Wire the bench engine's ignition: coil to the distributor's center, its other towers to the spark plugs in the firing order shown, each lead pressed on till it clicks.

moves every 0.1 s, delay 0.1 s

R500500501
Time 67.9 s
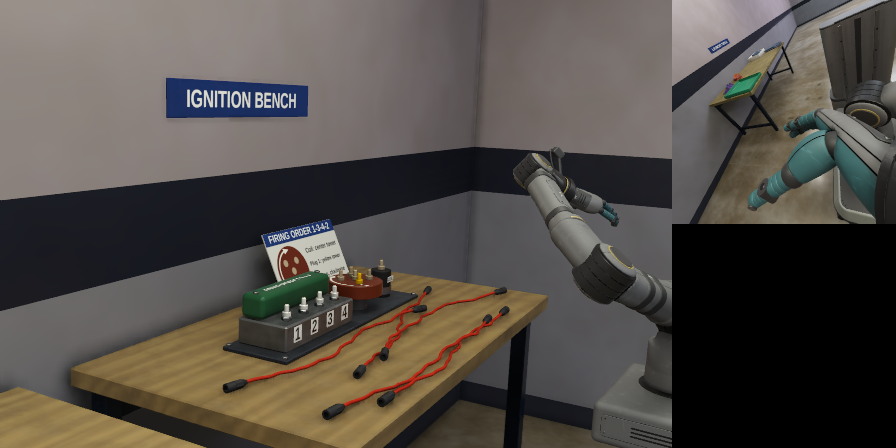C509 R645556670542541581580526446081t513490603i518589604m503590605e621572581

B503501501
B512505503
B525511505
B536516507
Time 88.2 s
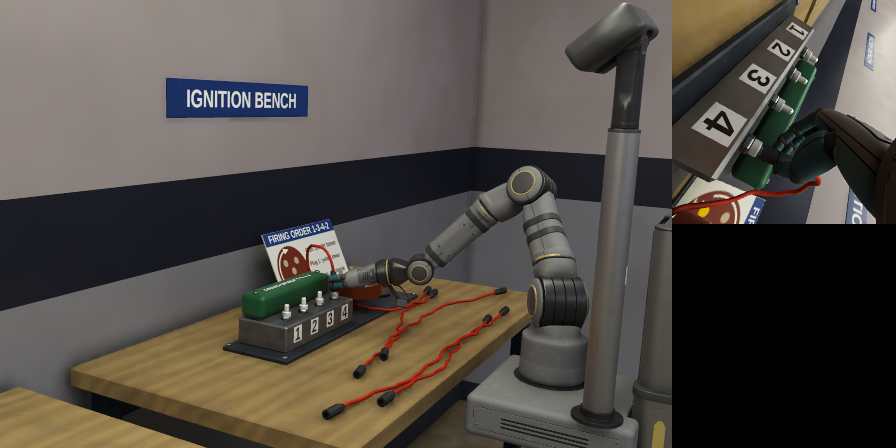C509 R502609697438529573422490438011t504527603i518548605m503552606e606544659

R505514507
R505514507
R505514507
hold
hold
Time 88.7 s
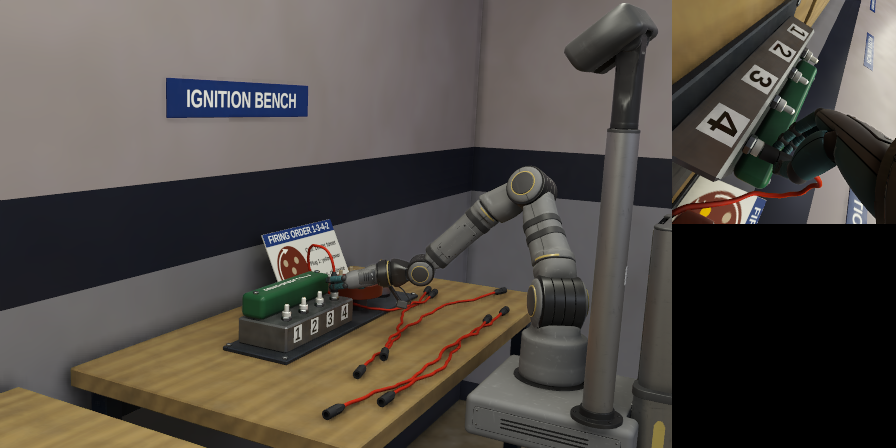C509 R502609697438529573422490438011t505528603i518549605m503553606e606545660

R502508505
R501505504
R500505504
hold
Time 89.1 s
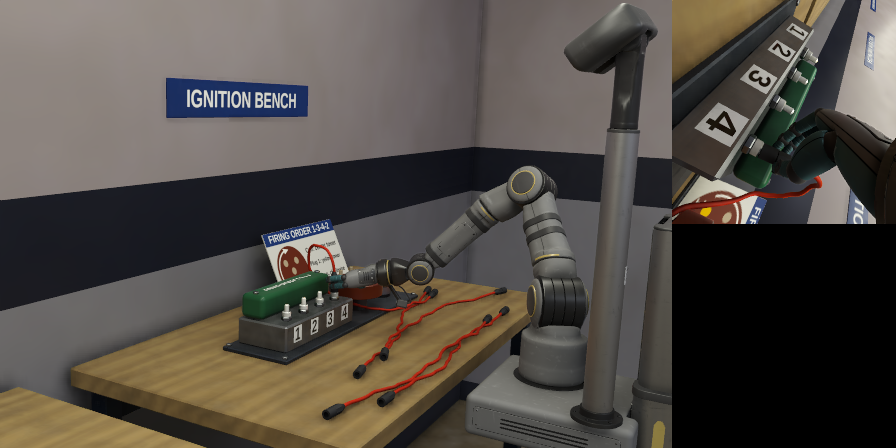C509 R502609697438530573422490438011t506527603i518549605m503552606e606544659

R501506504
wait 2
R501501503
R500496502
R500496501
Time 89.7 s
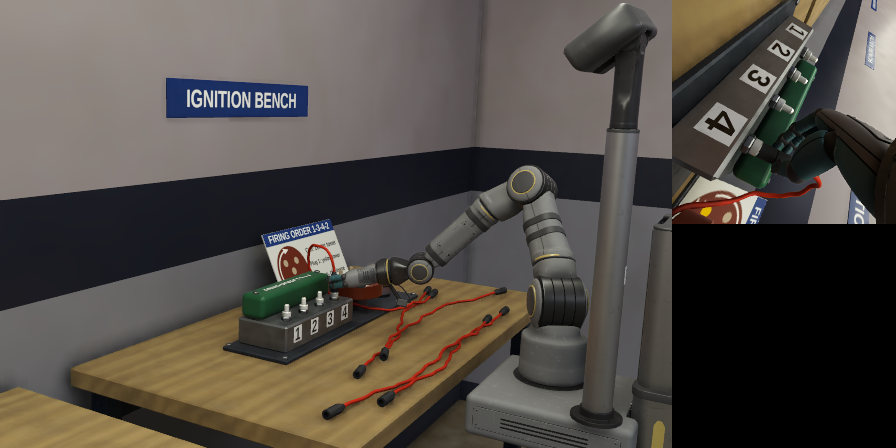C509 R502609697439531573422490438011t507527604i518549605m504552605e606544659

R500497501
hold
hold
hold
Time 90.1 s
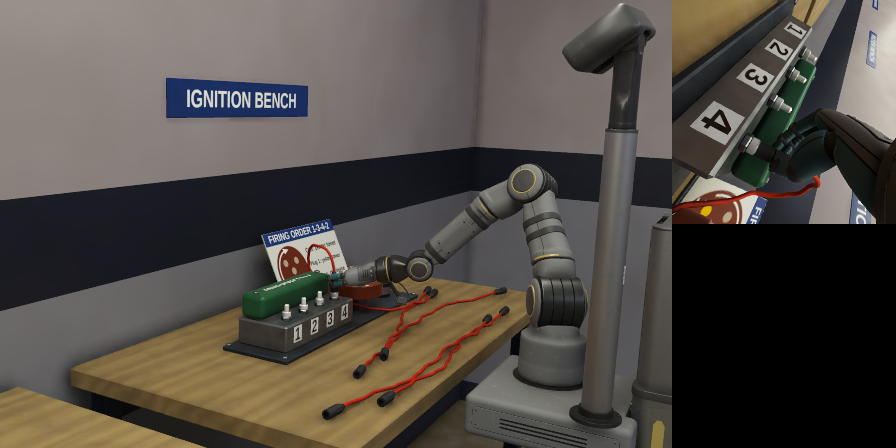C509 R502608697439532573421491439011t509527604i519549605m504552605e607543657

hold
Rt502518494i498488496m500494498
R501500501t499500500i500499500m500499500
Rt500499500i500501500m500501500
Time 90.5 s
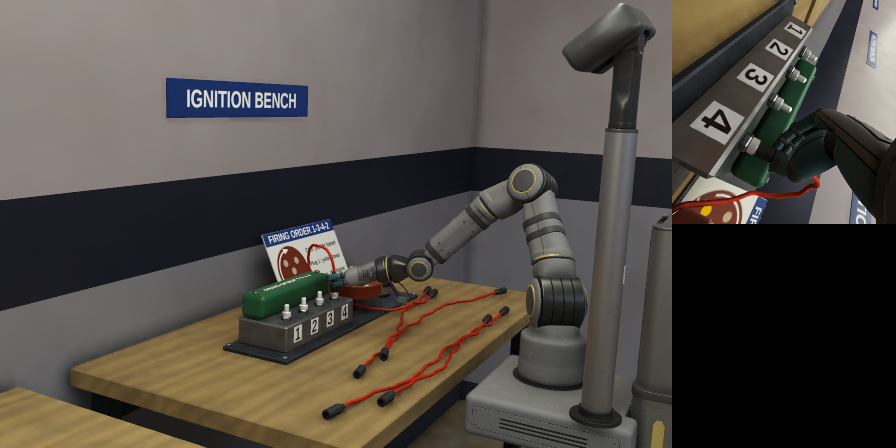C509 R502608697439532573421491439012t510526604i518550606m504552606e607543657

Rt500499499i501501499m500502499
R500501501t500499499i500502499m500502499
R501500499t500498500i500502500m500502500
R505494487t501493500i500509500m500508500
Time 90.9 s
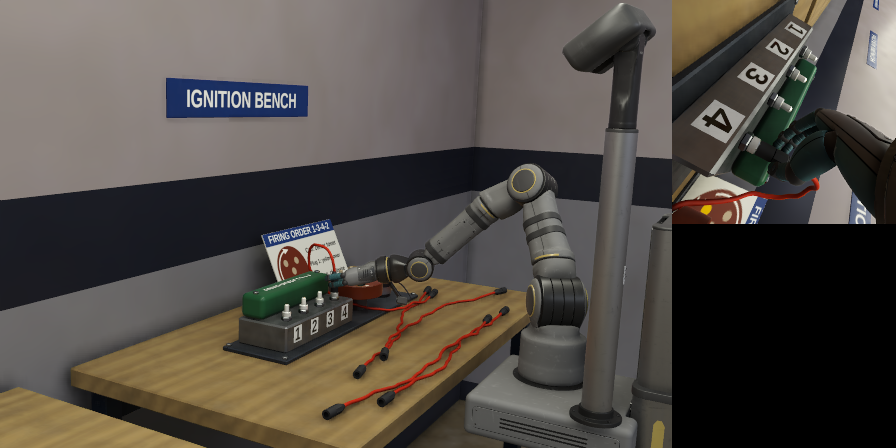C509 R502608697440531573421491439017t509524604i519552605m504555605e607543657

R509488475498501499500t502489500i499514500m500512500e505483474
R508488470492503497500t502490501i499512500
R504490471485506494500
R499492475480507493500t501497500m499502500
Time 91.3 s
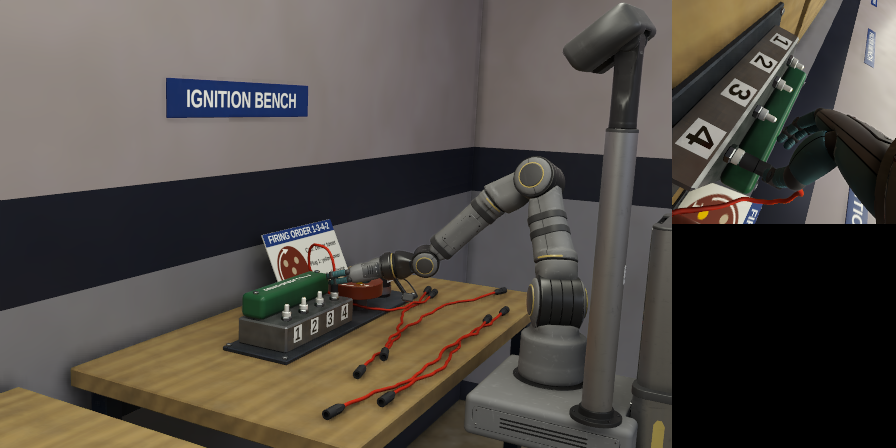C509 R505605690442537573420490441040t511513605i518565605m504566605e608538650

R496493475479508493500
R494493476479508494500t501500500
R493492477479508494500t501500500
R492492477478508495500
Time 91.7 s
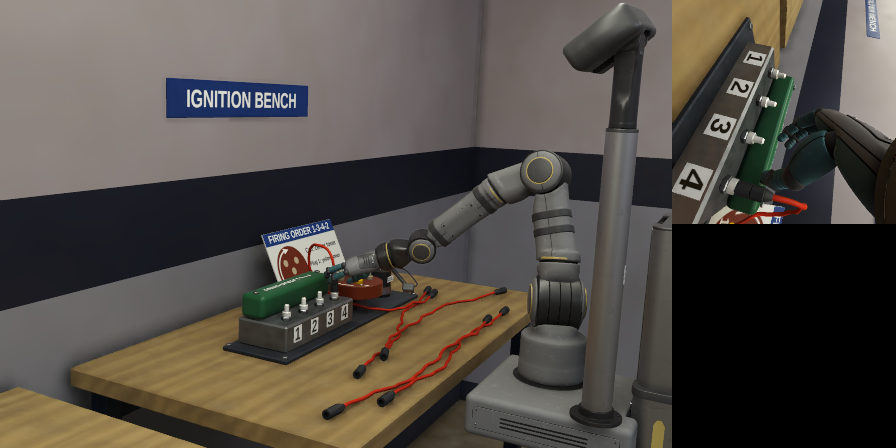C509 R504603680453559566414484452043t512512605i518567605m503567605e608533640

R492492478478508495500
R491492478478508496500
R491492478478508496500
R491492478478508497500
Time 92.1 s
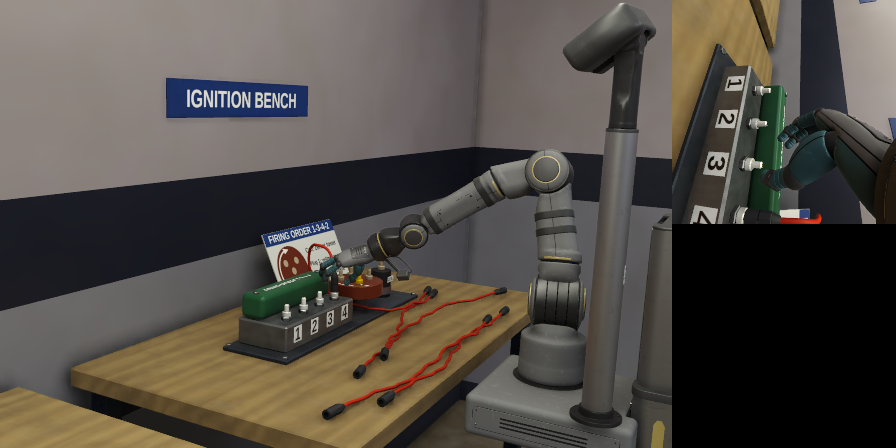C509 R502601672463577552408479466042t513512605i518567605m503567605e610533638

R491491478478508498500
R490492478478508498500
R490492477478508499500
R490493477478508499500
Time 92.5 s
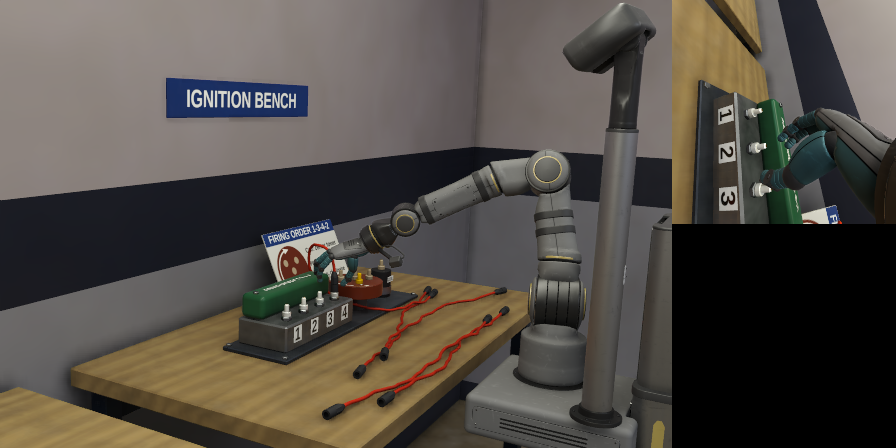C509 R499598663471590533405476482042t513512605i518567605m503567605e610534640

R492494479479508500500
R494496486485506500500
R497498493
hold
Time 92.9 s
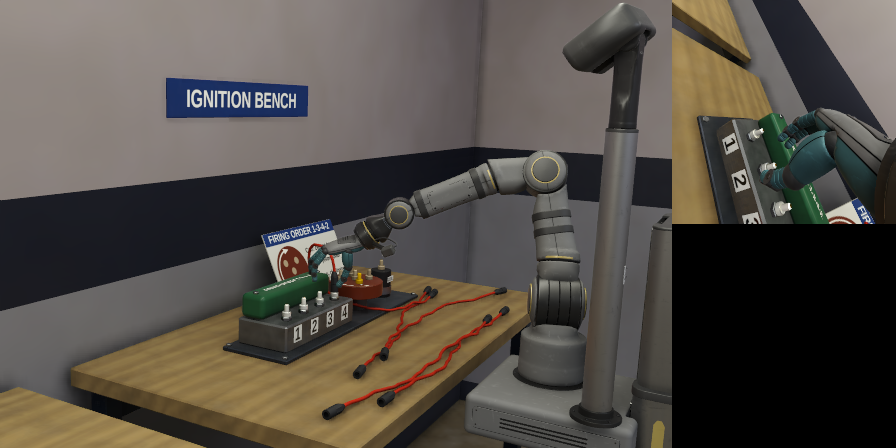C509 R497596655474595514403474496042t513512605i518567605m503567605e608534641

hold
hold
hold
B495493500
B487481500
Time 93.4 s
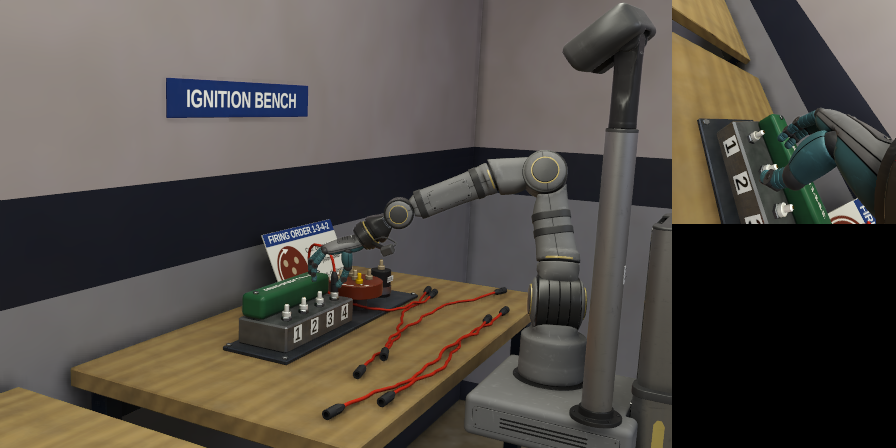C509 R497597655474596513403474496042t513512605i518567605m503567605e608534641

B478469500
B471460500
B468455500
B469455500
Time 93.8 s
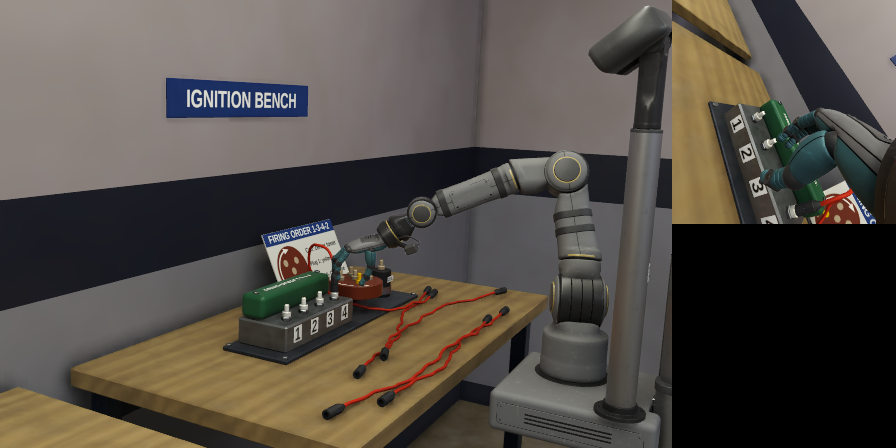C509 R513597662474596513403474496042t513512605i518567605m503567605e621534648

B472460500
B478469501
B486481501
hold
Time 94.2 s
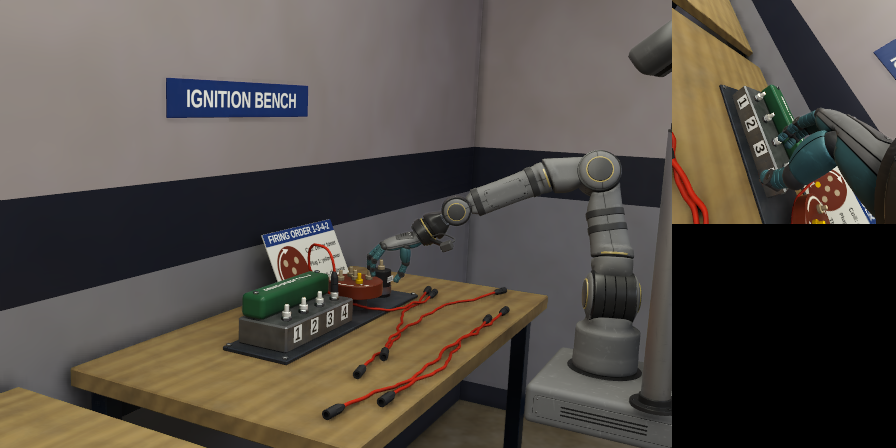C509 R531596671473595513404474496042t513512605i518567605m503567605e640534656

hold
hold
hold
hold
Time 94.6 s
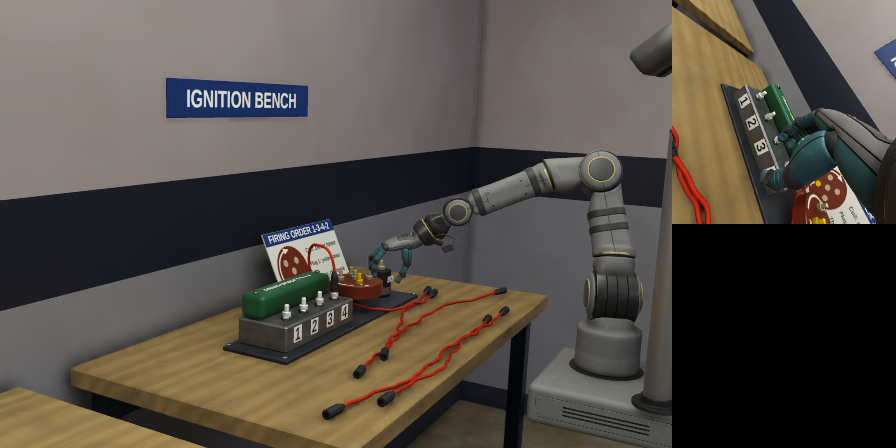C509 R531597670474596513403474496042t513512605i518567605m503567605e642534657

hold
hold
R496501493497502499500
R492504485494504499500
R488516477490506498500
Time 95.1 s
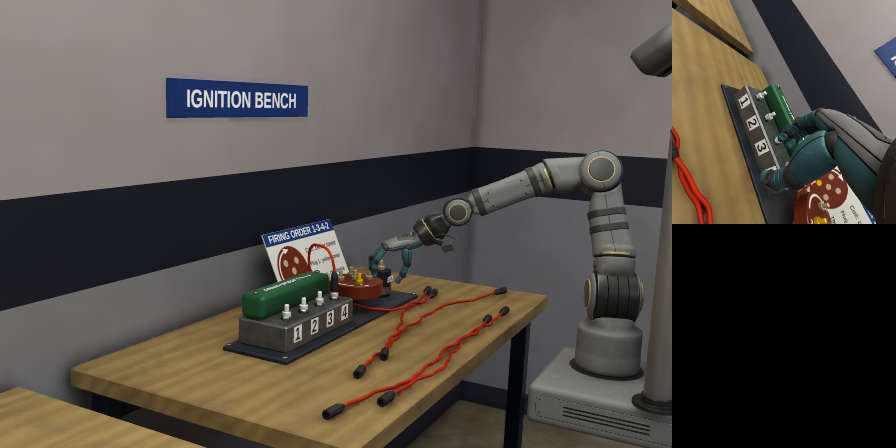C509 R530597669474596512403475498042t513512605i518567605m503567605e642534657

R486530473487506497500
R487540470484506497500
R491544470482506497500
R499542470481506497500
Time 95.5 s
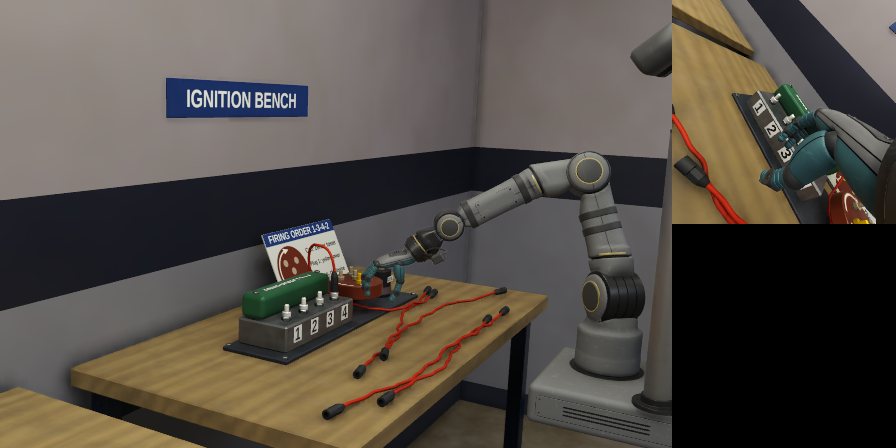C509 R526607659479598498403479509042t513512605i518567605m503567605e634534655

R506539473481505497500
R513534480482504498500
R515528488485503498500
R512517495490502499500
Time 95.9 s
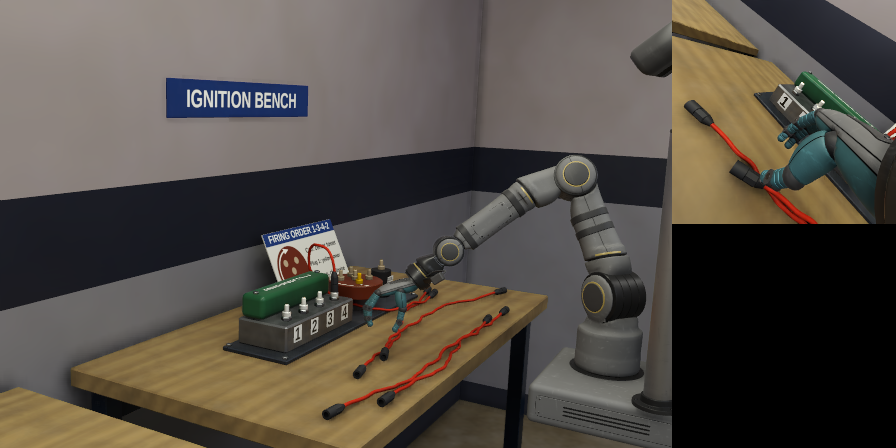C509 R529621650482596478403486518042t513512605i518567605m503567605e629537659

hold
hold
hold
R500500501
R499502501500499500500t500503500i500497500m500497500
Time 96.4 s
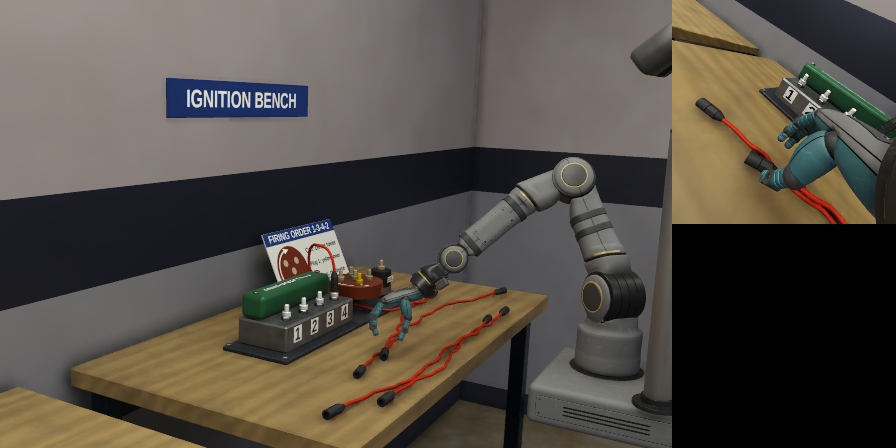C509 R531624649482594472403488520042t513512605i518567605m503567605e630539663

R497512501500497500500t500505500i500495500m500495500
R495522500500494500500t500505500i500495500m500495500
R496523499t500505500i500495500m500495500
R500517497500497500500t500501500i500499500m500499500
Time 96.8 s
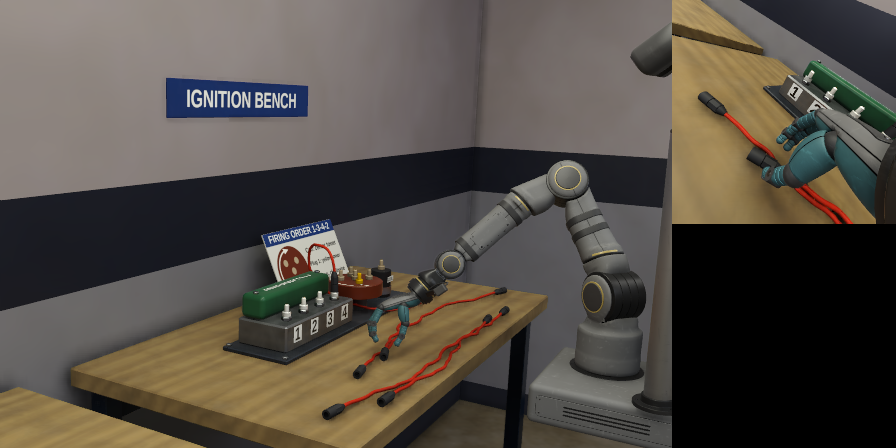C509 R530629648484594471402488516033t513516605i518562605m503562605e627541666

R509509496t500508499i500494499m500497499
R515505496t500502500i500498500m500498500
R511504499t500507499i500495499m500497499
R502505500t500499500i500501500m500499500
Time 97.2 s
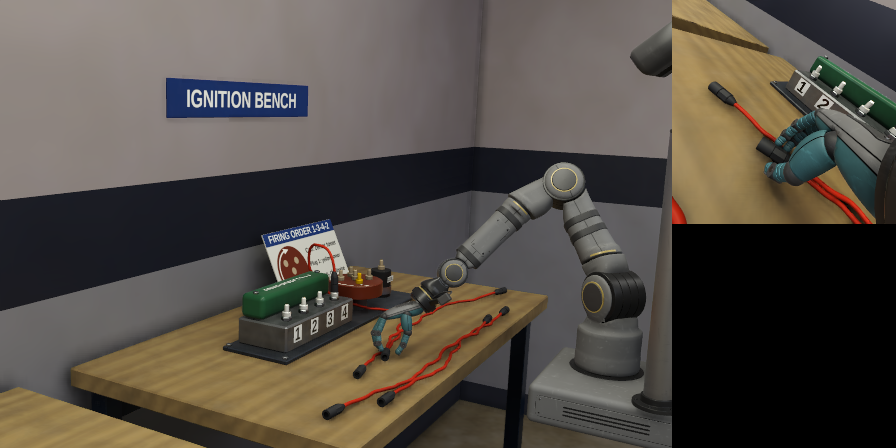C509 R533632647484594471402488515025t513521604i518558605m503560605e626543668

R498506501
hold
Ri499500500
Rm500499501
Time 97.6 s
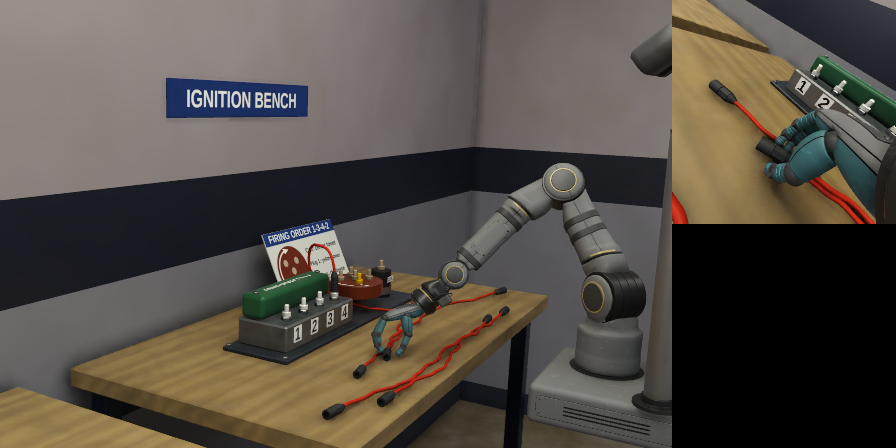C509 R533633647483594471402487515026t513520604i518559605m503559605e626543668

hold
Rt500502500i500498500m500498501
Rt500504500i501496500m500496500
hold
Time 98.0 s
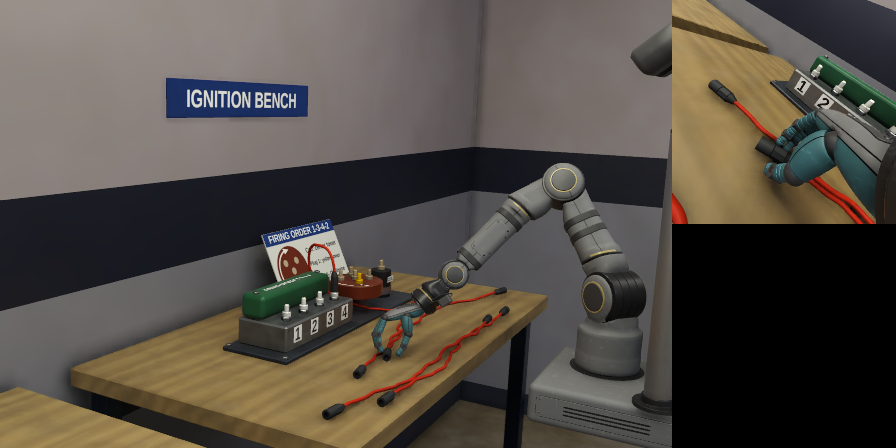C509 R533633648483594471402487515025t513521604i517558605m504559605e626543668

Rt500504500i500496500m499500500
Rt500503500i500501500m500501500
Rt500503500
Rt500503500
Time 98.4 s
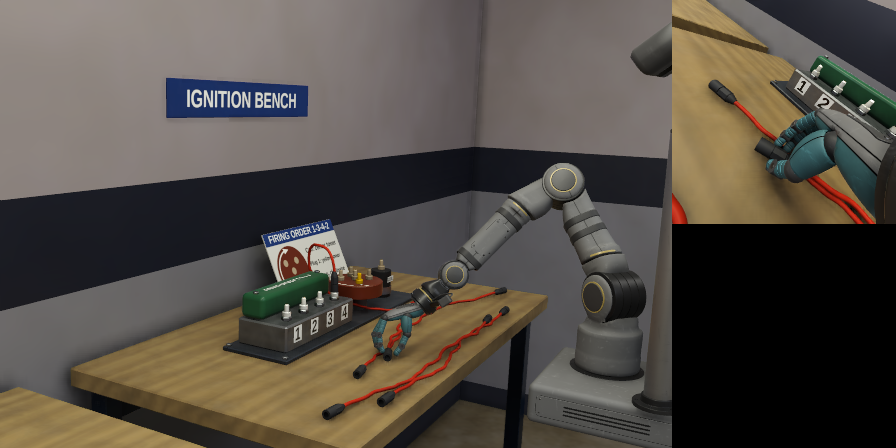C509 R533633647483594471402487515019t513526604i518556605m504559605e626543668

Rt500503500m500501501
Rt500503500
Rt500503500
Rt500503500
Rt500503500
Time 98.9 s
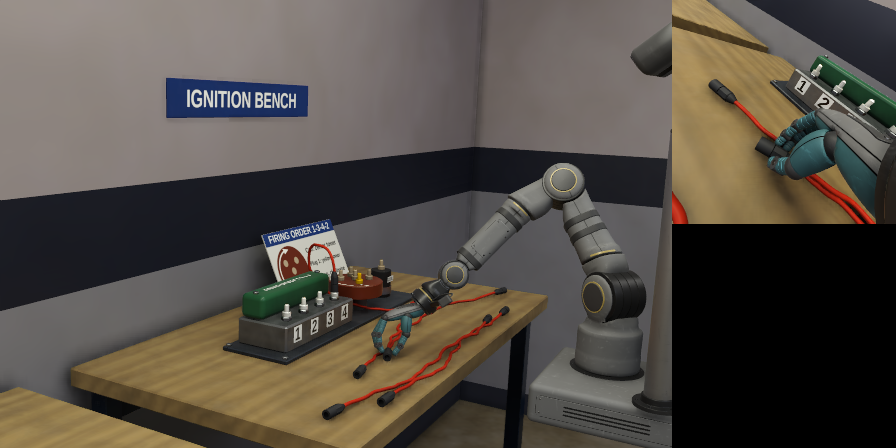C509 R533633648483594471402487515017t513529604i518558605m504559605e626543668

Rt500502499i500497499m499500500
Rt501510496i499492498m500497499
Rt502517493i499488497m500494499
Rt502518493i499487497m500493499
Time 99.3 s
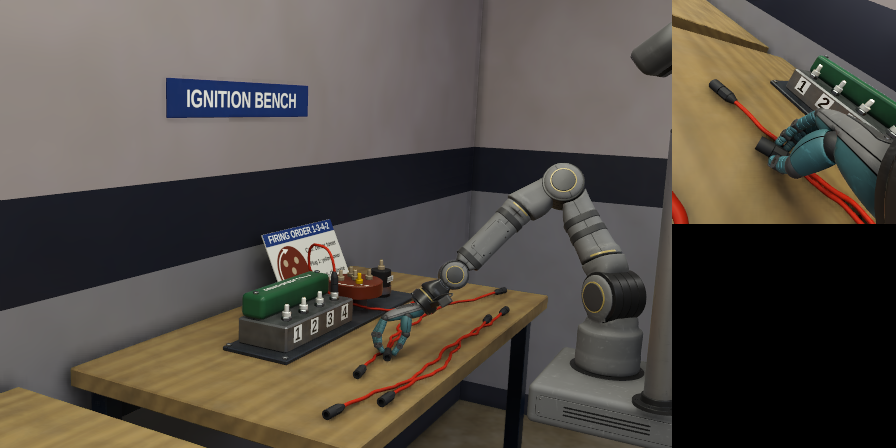C509 R533633647483594471402487515014t513531604i518557605m504559604e626543668

hold
hold
Rt502516493i500487496
hold
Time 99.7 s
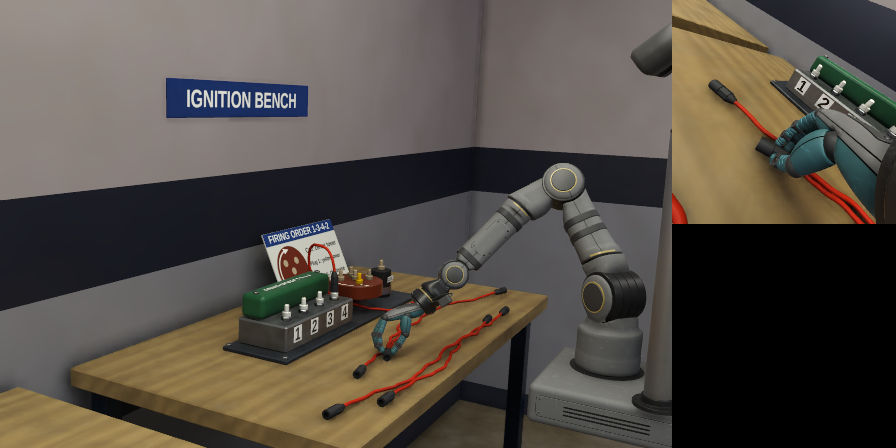C509 R533633648483594471402487515012t513533603i518556605m504559605e626543668

hold
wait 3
R500501501500499499500
R497493505503498499500
R493484510507496498500
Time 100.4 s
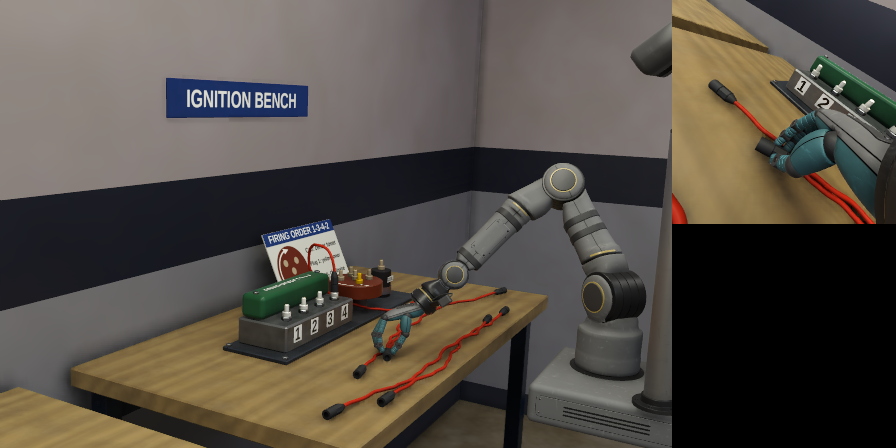C509 R533633648483594471402487515012t513533603i518556605m504559605e626543668

R487478515512493498500t501514495i499489497m500495499
R484478518516490498500t501511496i499491498m500496499
R482481520519489498500
R482483521521488499500
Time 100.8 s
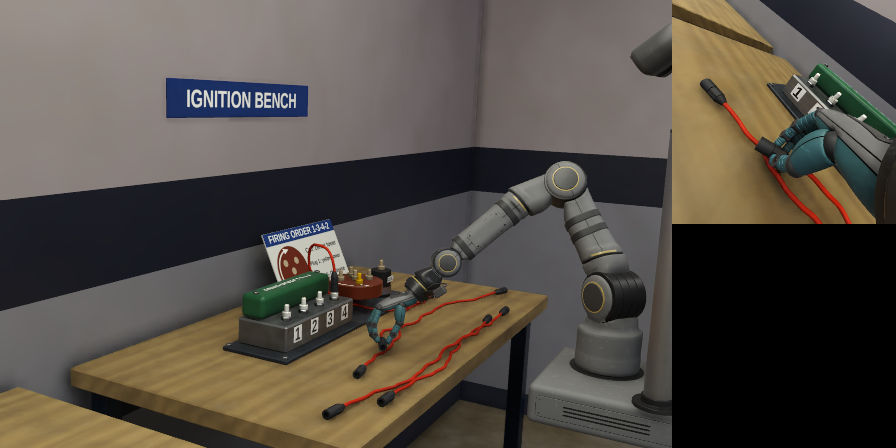C509 R529627652487597482401488506012t513532604i518555605m504558605e626542666

R482484521521488500500t501513495i499491497
R482485521521488500500t501512495
R482485520521489501500t501513495
R482486520521489502500
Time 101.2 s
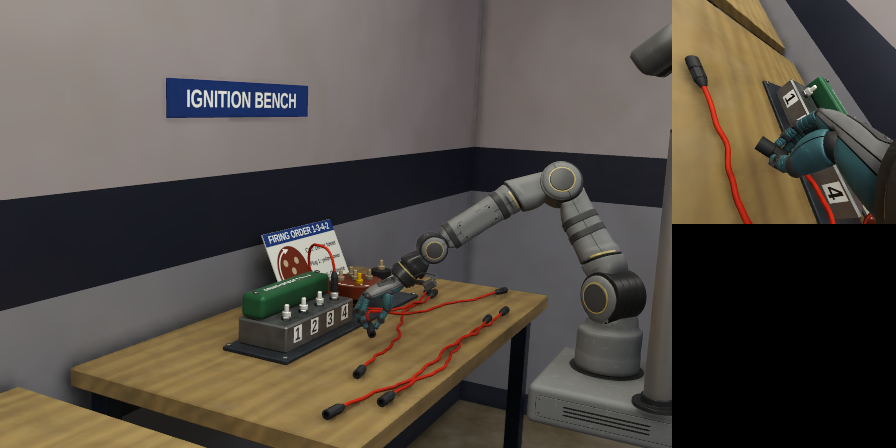C509 R522622660488599505401489488012t513532604i517555605m504558605e623541663

R482486520521489503500
R482486520521489503500
R482486519521489504500
R482486519521489505500
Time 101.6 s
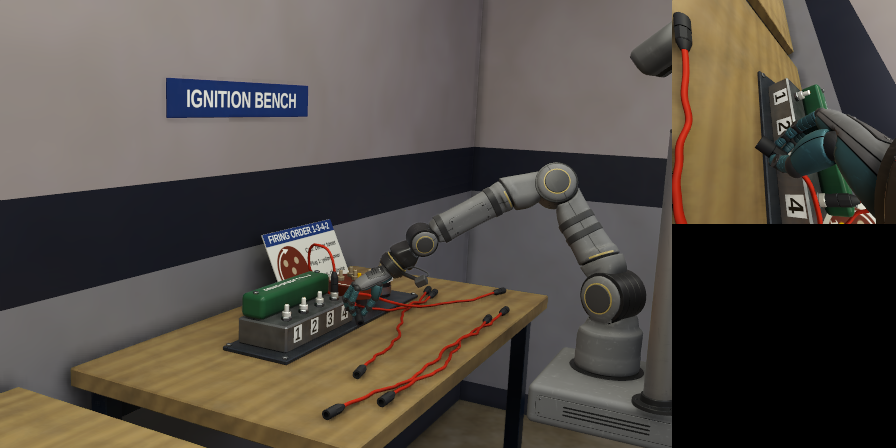C509 R516617667482594528404490472012t513532604i517555605m504557605e620542661

R483486519521489506500
R483486519520489506500
R484485518520490507500
R483485518520490508500
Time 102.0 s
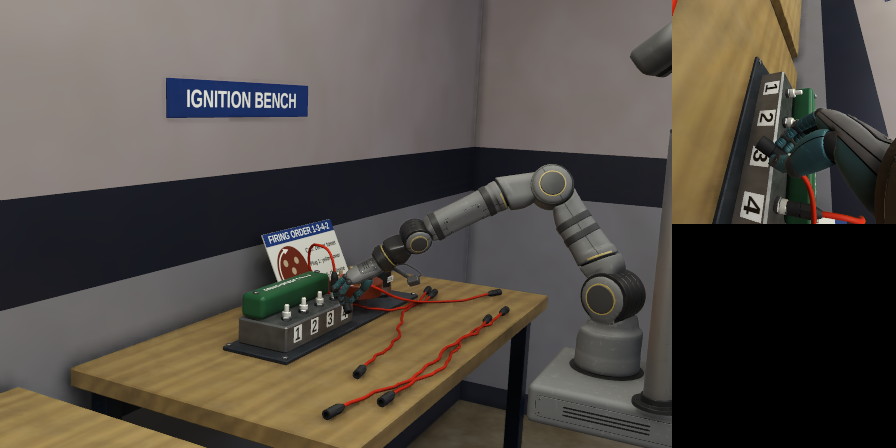C509 R509612674471583547410492457012t513532604i517556605m504557605e617543660

R483483517520490509500
R484483516520489509500
R485481513520489509500
R485479510519490510500
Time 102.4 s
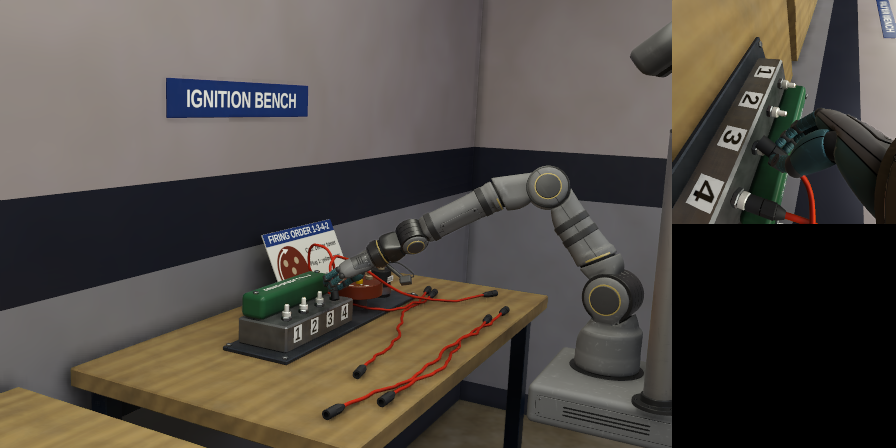C509 R502606680456566560417495445012t513532604i517556605m504557605e614542654

R486477504519490511500t500515494i500489497
R488480499518491511500t500516493m500496498
R489494499517492510500
R490509501514493509500i500488496
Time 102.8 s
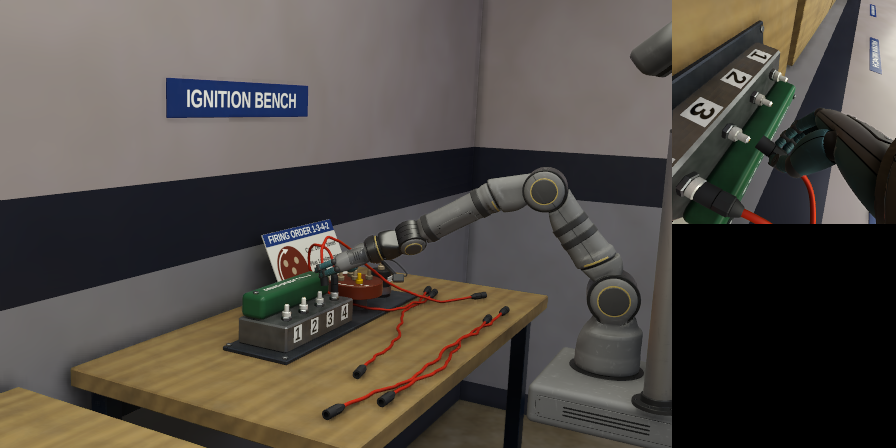C509 R496598682440545566425498434011t513532604i517556605m504557605e610542646

R493513503509496506500
hold
Rt500517493m500496499
Rt500518492i499488496
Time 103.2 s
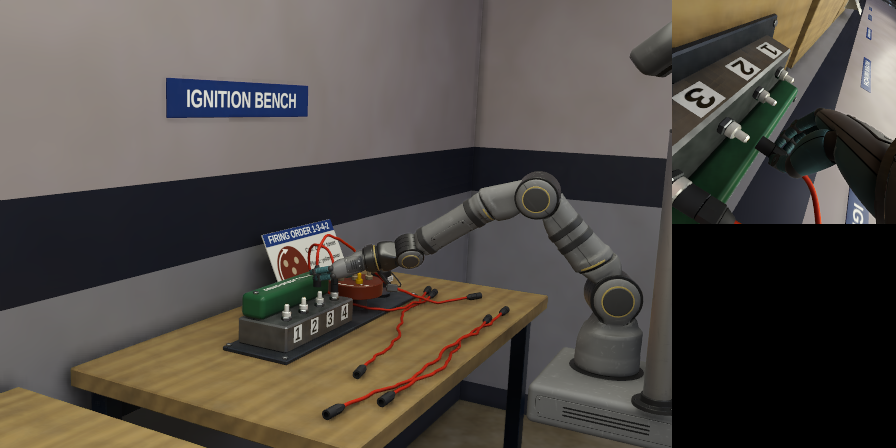C509 R493600682433531567429500429011t513532604i518555605m503557604e606545643

hold
hold
R504503502
R507505503
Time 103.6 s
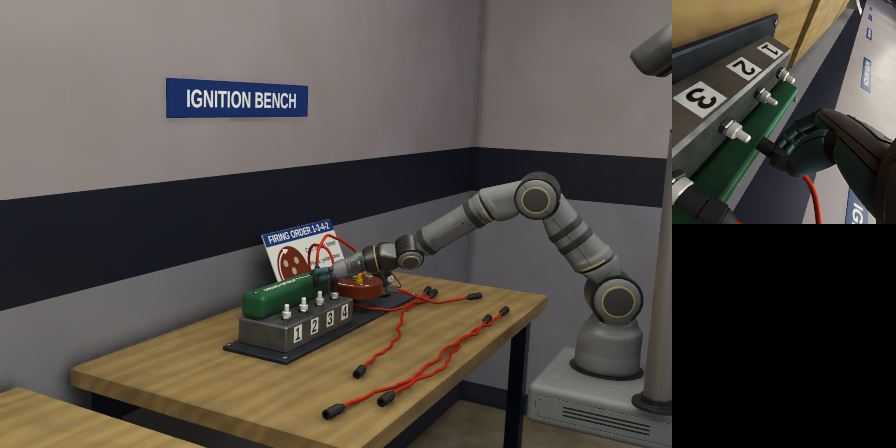C509 R493600682433531567429500429011t513532604i517555605m503557605e606545643

R507507503
R504506502
R502508501
R500509501
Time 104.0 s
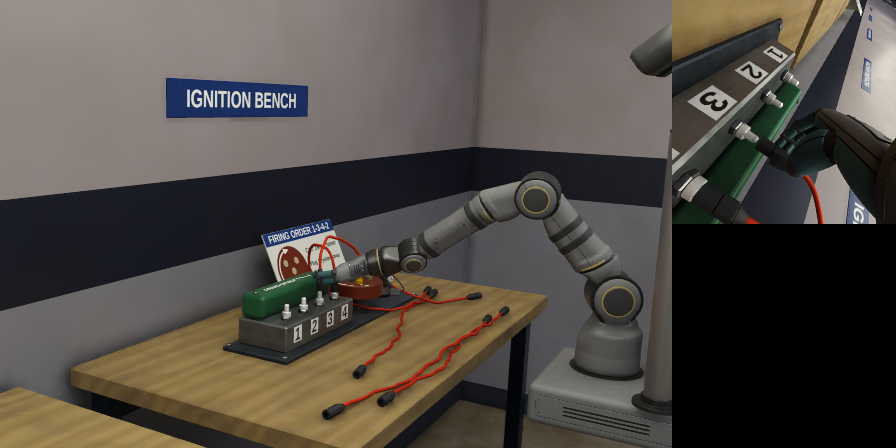C509 R495603683433531567429500430011t513532604i517555605m503557605e606545643

hold
R500504501
hold
hold
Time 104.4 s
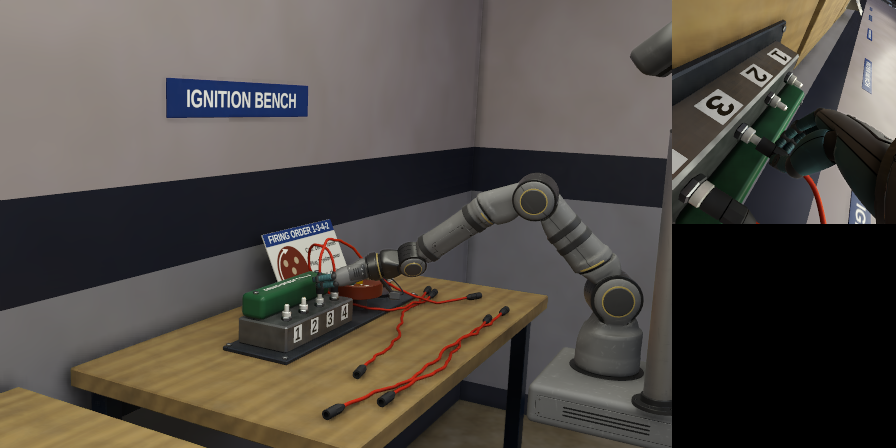C509 R495605683433531567429500429011t512533604i517555605m503557605e605546643

hold
R502504502t502526486i500482493m500492497
R503507502t503529484i500479492m501490497
R503511504t504529484
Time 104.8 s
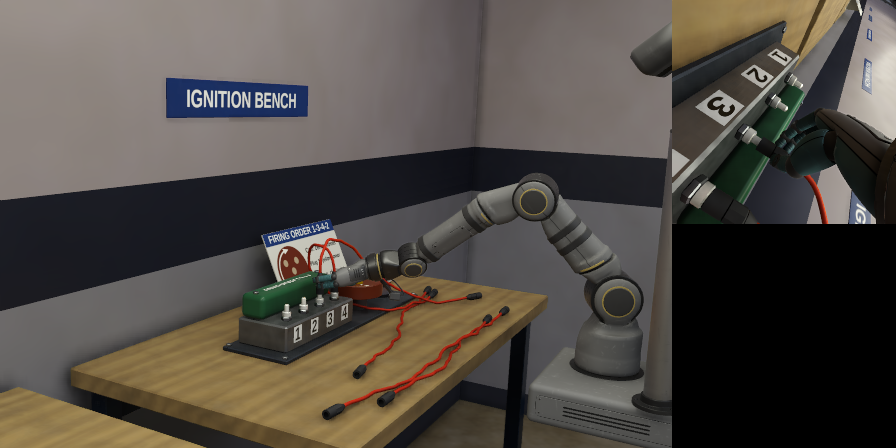C509 R495605683433531567429500429010t512533603i518555605m503557605e605546643

R503515506
R503517508t503525487i497482493
R503519509t502520490i497485495m500492497
R502517509t502515493i498488496m500494498
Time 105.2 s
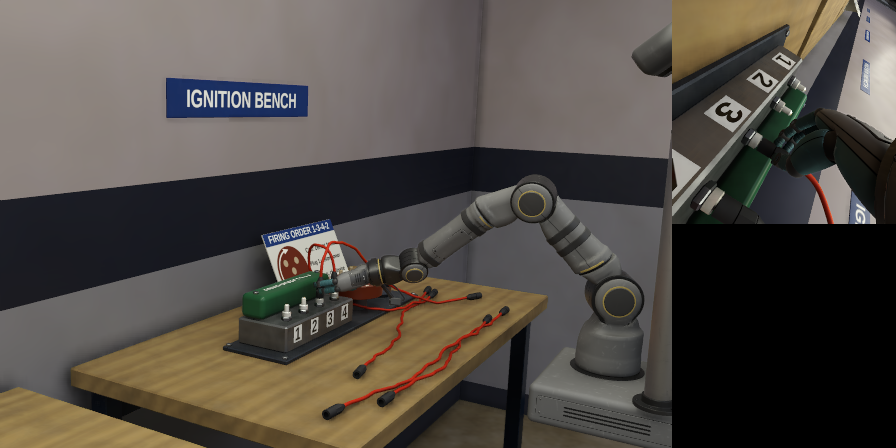C509 R496608682432530567430499429009t511535603i519555605m504557605e604547643

Rt504510496i499490498m500496499
Rt504505498i500493498m501497499
Rt504502500i500494499m501497499
Rt504503499
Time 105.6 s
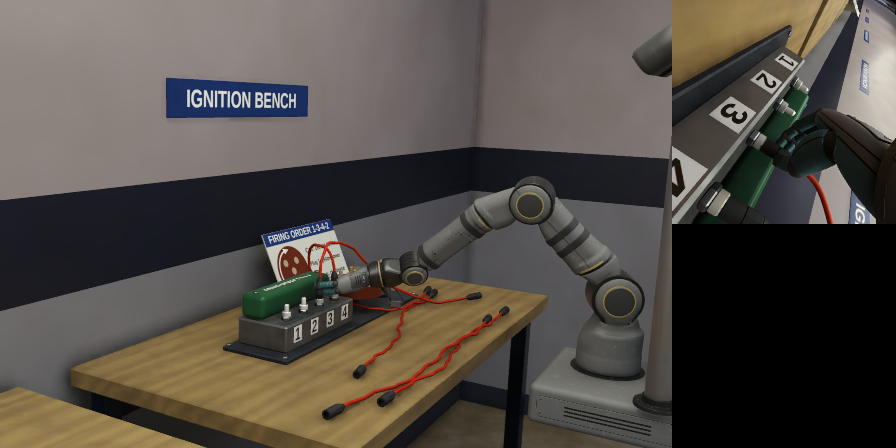C509 R496609683431530567430498429012t509535603i517558606m502560605e603548644

R502509507t504504499i501492498
R501502504t504506498i501491498m501495499
R500495502t504506498i501490498
R500495501t504507498i501489498m501494499
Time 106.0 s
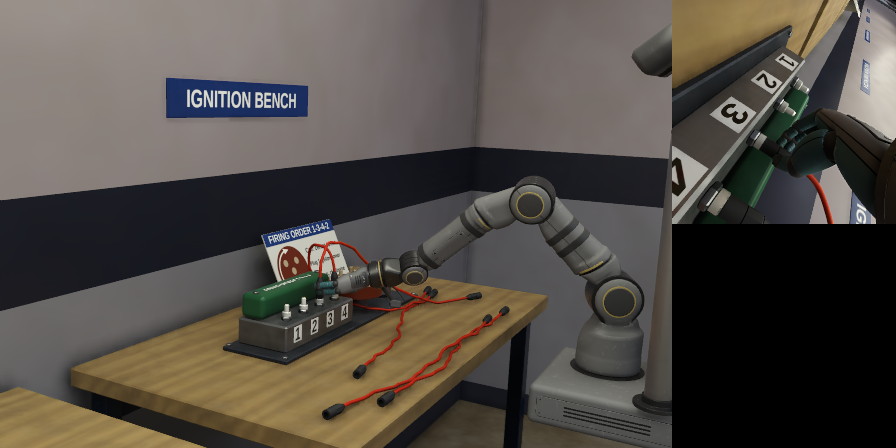C509 R496609683432530567430499429012t510535603i516558605m502560605e603548644

Rt503509497
Rt502510496i500489497
R501499503501500500500i500490497
Rt501510496
Rt500508497i500492498m500496499
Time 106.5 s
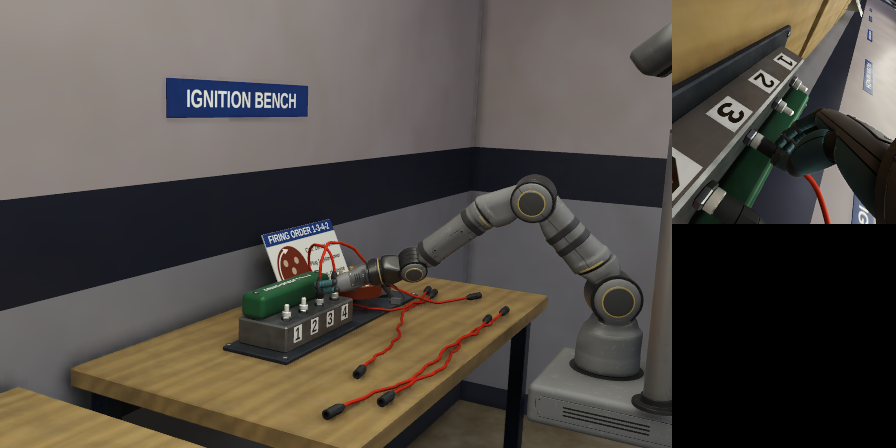C509 R496608683433531567429500429010t512535603i517556605m503558605e604547643

Rt500504499i500495499m500498499
R501500503t500501500i500498500m500499500
R501501503t500500499i500501500m500501500
Rt500499500m500501500
Rt500498500i500501500m500502500
Rt500497500i500502500m500502500
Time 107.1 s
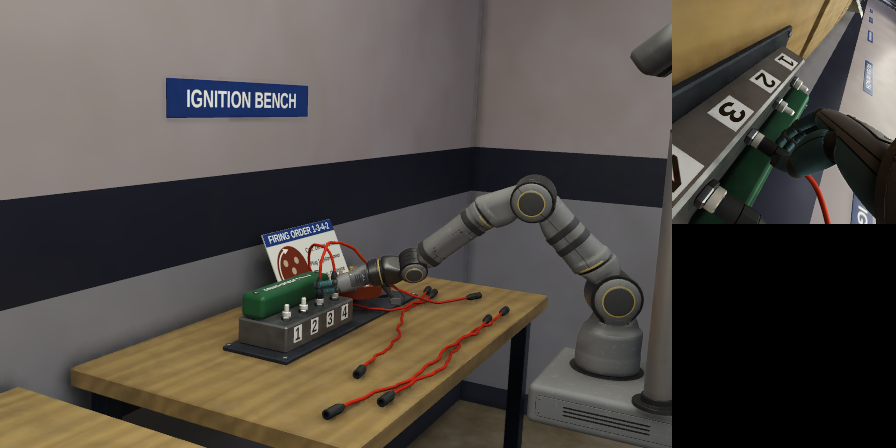C509 R496608683433531567429500429014t512533603i517559606m503560606e604547643

R502500500t500492500i500505499m500505499
R508500488499501500500t501483501i500511499m500510499
R515502476498502499500t501483501i500511500
R526511478496508497500i500505500m500504500
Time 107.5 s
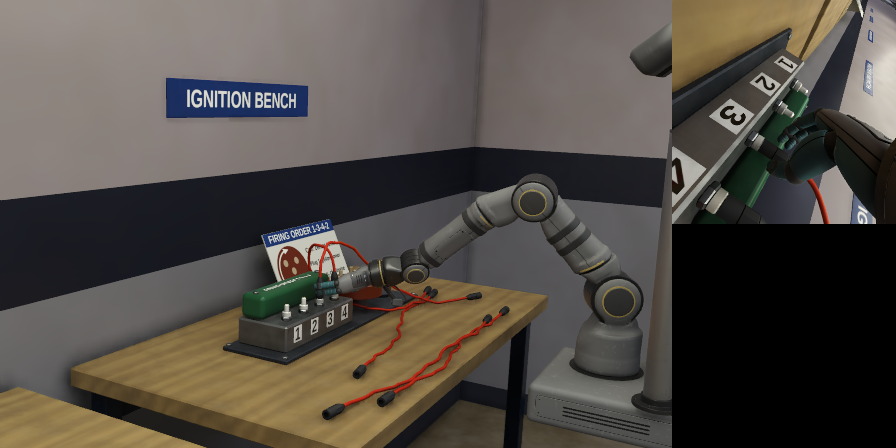C509 R497608681433531568429500430033t512522604i517567605m503568605e604546643

R535521490493514495500t500494500i500498500m500499500
R542524509491519494500t500497500m501497500
R544520524490521494500i500497500
R545514534489521494500m500498500
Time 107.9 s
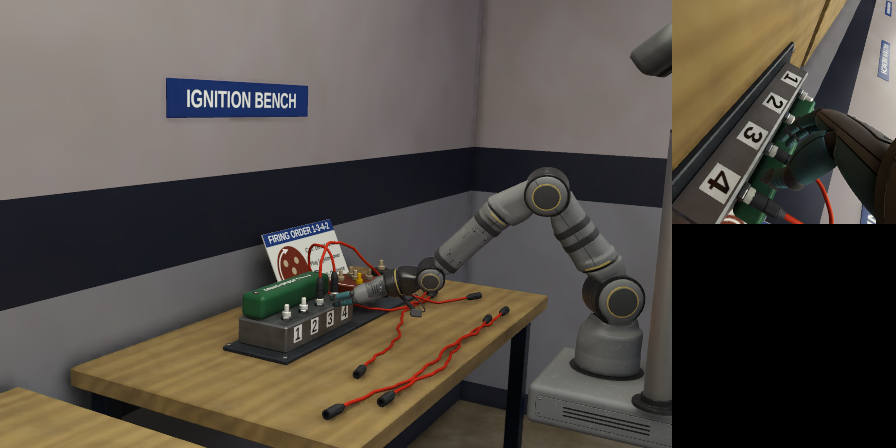C509 R510615679447540575418499442043t513513604i517568605m503568605e609542637

R544509539489521495500t500499500
R543506541489521496500
R543504542489521496500
R543503544488522497500
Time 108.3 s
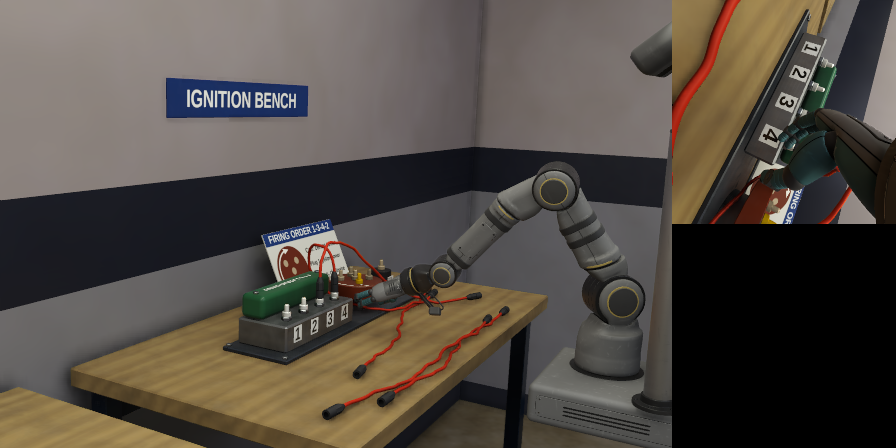C509 R526619693470553579406498465042t513512604i517567605m503567605e613539638

R542501544488522498500
R541500544488522499500
R541499544489521499500
R541498545489521500500
